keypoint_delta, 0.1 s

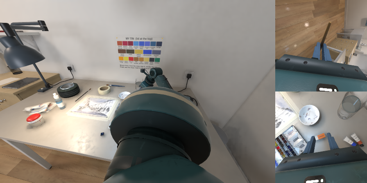R 25 381 601, -41 83 38, 59 -8 80, 40. L -460 338 -370, -68 70 22, -51 -66 55, 8. Base. Head -74 33. Camera 485, 0 55 84, 100 0 0

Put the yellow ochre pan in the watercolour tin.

R543495512509499524523497512 L500500500504506496496495505 B500500500
